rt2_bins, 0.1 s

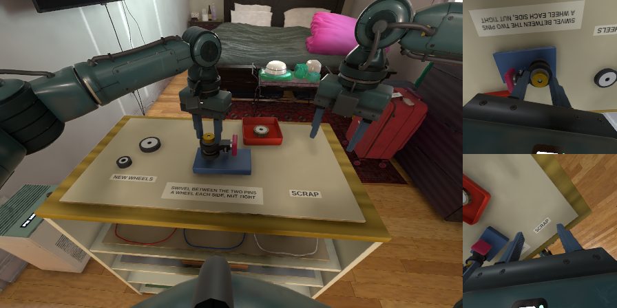R 429 -246 158, 0 0 -100, -64 -77 0, 67. L 523 25 109, 1 1 -100, 43 90 1, 41. Base. Head -4 42. Camera 113 -6 412, 74 -5 -67, -7 -100 0

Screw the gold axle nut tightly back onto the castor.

0 128 128 128 128 128 128 100 128 130 137 128 128 128 92 128 128 128 128 128
